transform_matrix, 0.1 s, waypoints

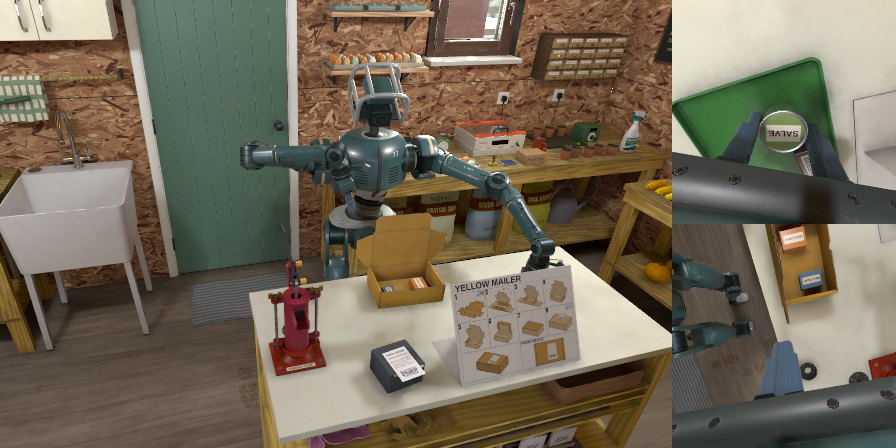R 347 -148 320, 7 27 -96, 99 5 9, 0. L 569 473 40, 0 0 -100, 94 -35 0, 50. Base. Camera 1770 -471 1090, -85 16 -50, 17 98 3
right matrix: -0.069 0.995 0.073 0.347 0.961 0.047 0.271 -0.148 0.267 0.089 -0.960 0.320; gripper: 0.000
left matrix: 0.354 0.935 0.002 0.569 0.935 -0.354 0.000 0.473 0.001 0.002 -1.000 0.040; gripper: 0.050
base: 0.000 0.000 0.000

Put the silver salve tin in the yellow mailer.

right matrix: -0.069 0.995 0.074 0.347 0.961 0.047 0.272 -0.149 0.267 0.090 -0.960 0.320
left matrix: 0.360 0.933 -0.001 0.558 0.933 -0.360 0.000 0.442 0.000 -0.001 -1.000 0.097; gripper: 0.045
